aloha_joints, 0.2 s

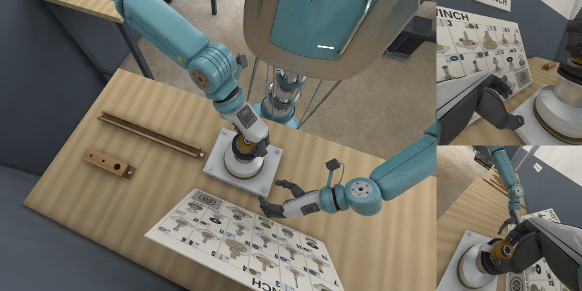R joints 87 37 -102 109 74 -41 11, 422 -49 202, -1 -1 -100, 40 92 -1, 42, tips 16 17 124, 22 74 125, 4 74 125. L joints 45 30 -66 68 108 -32 -10, 500 58 83, -26 -66 -71, -92 39 -3, 54, tips 15 -12 124, 21 -81 125, 5 -81 126. Torso joints 439. Base. Camera 643 -20 725, -32 -17 -93, -39 92 -4
[0.794, 0.521, -1.160, 1.181, 1.890, -0.551, -0.180, 0.57, 0.015, -0.012, 0.124, 0.021, -0.081, 0.125, 0.005, -0.081, 0.126, 1.510, 0.648, -1.779, 1.901, 1.291, -0.712, 0.184, 0.44, 0.016, 0.017, 0.124, 0.022, 0.074, 0.125, 0.004, 0.074, 0.125, 0.439, 0.000, 0.000, 0.000]

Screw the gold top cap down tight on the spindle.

[0.795, 0.518, -1.159, 1.176, 1.892, -0.554, -0.183, 0.57, 0.016, -0.012, 0.124, 0.021, -0.082, 0.125, 0.005, -0.081, 0.126, 1.449, 0.636, -1.730, 2.006, 0.891, -0.903, 0.792, 0.29, 0.016, 0.041, 0.119, 0.020, 0.059, 0.122, 0.005, 0.067, 0.124, 0.439, 0.000, 0.000, 0.000]
